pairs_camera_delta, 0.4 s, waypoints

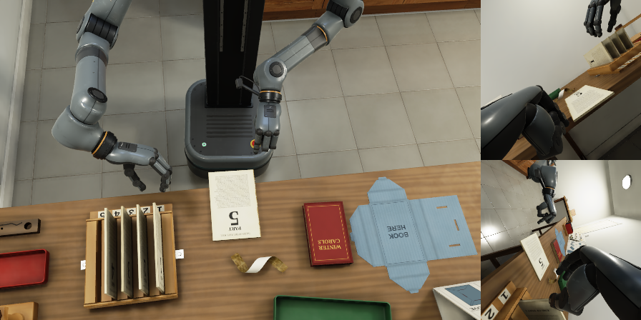R -211 55 1006, 22 81 54, 97 -24 -3, 36, tips 17 21 123, 26 73 124, 6 73 125, -15 73 121. L 52 -30 1196, -13 81 57, -5 -58 82, 0, tips 23 -43 81, 23 -46 124, 6 -44 75, -13 -40 67. Base. Camera 1975, 5 -41 -91

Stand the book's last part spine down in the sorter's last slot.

R: position x=+104 y=-60 z=+68 rotation rx=+4.8 ry=+10.4 rz=-0.4 grip=-1 thumb thumb_x=+0 thumb_y=+0 thumb_z=+0 index index_x=+0 index_y=+0 index_z=+0 middle middle_x=+0 middle_y=+0 middle_z=+0 ring ring_x=+0 ring_y=+0 ring_z=+0 | L: position x=+0 y=+0 z=+0 thumb thumb_x=+0 thumb_y=-1 thumb_z=-1 index index_x=+0 index_y=-1 index_z=+0 middle middle_x=+0 middle_y=+0 middle_z=+0 ring ring_x=+0 ring_y=+0 ring_z=+0 | base forward=+0 left=+0 turn_left=+0.0
